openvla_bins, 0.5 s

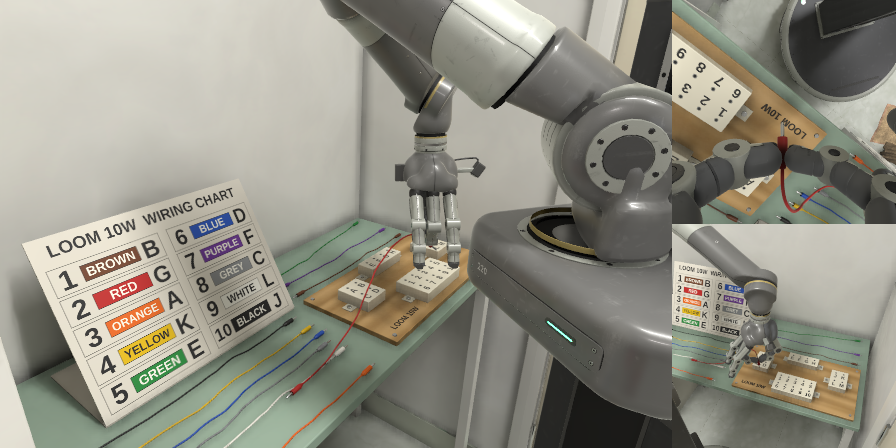R 180 32 926, 3 95 30, -3 30 -95, 2, tips 0 -14 158, 30 94 176, 0 11 160, -30 94 176. Base. Camera 562, 1 -92 -38

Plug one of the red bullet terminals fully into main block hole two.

179 89 177 138 136 195 0 128 128 128 128 128 128 128 127 128 128 128 128 128 128 128
